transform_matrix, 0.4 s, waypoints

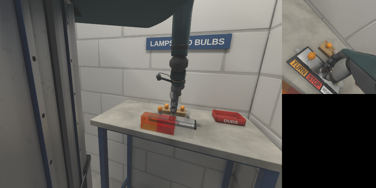R 311 381 940, -12 -28 -95, 48 82 -30, 17, tips 14 31 124, 24 63 125, 6 63 126. Base. Camera 39 -190 1164, 17 96 -23, 99 -17 3
matrix: -0.868 0.482 -0.123 0.311 0.496 0.823 -0.275 0.381 -0.031 -0.300 -0.954 0.940; gripper: 0.017; thumb: 0.014 0.031 0.124; index: 0.024 0.063 0.125; middle: 0.006 0.063 0.126
base: 0.000 0.000 0.000

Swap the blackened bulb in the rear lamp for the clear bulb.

matrix: -0.958 0.285 0.019 0.310 0.263 0.906 -0.331 0.383 -0.111 -0.312 -0.944 0.941; gripper: 0.002; thumb: 0.017 0.047 0.119; index: 0.022 0.055 0.123; middle: 0.006 0.055 0.122
